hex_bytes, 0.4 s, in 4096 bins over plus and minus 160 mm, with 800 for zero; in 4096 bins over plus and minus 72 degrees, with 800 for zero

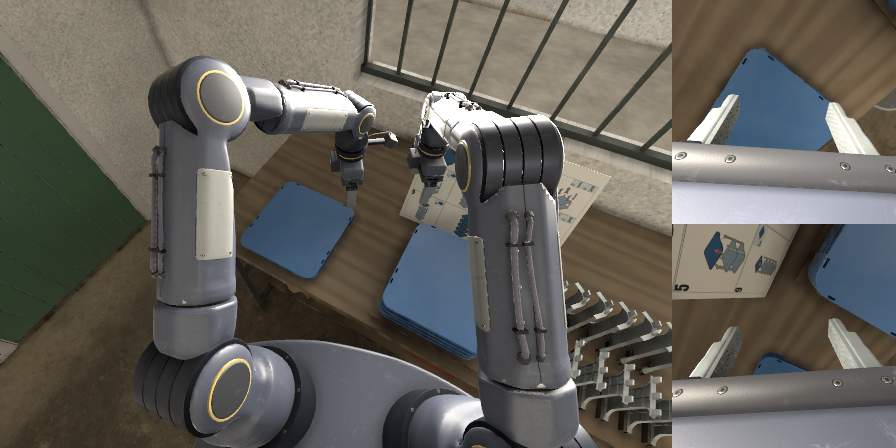R 214 638 531, 0 100 0, 7 0 -100, 88. L 33 635 518, 0 100 0, 7 0 -100, 88. Base. Camera 835, 0 84 54, 100 0 0

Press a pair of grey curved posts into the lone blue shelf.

80880380080080080032F8088037FE80080080033D758625713
